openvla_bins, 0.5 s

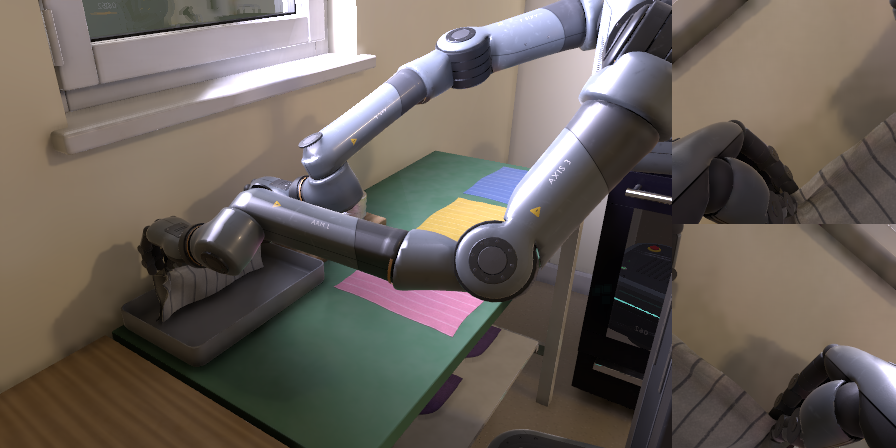R -164 -1 1065, -43 64 64, -71 -68 20, 0, tips 16 44 124, 24 55 125, 6 56 125, -13 47 121. L -280 66 931, -39 62 69, 66 71 -26, 0, tips 17 -45 122, 24 -58 124, 6 -54 125, -13 -50 121. Base. Camera 1344, -3 -90 -43

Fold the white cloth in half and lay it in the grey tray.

134 136 128 126 130 124 0 128 128 128 128 128 128 128 128 128 128 128 128 134 136 128 126 130 124 0 128 128 128 128 128 128 128 128 128 128 128 128 128 128 128
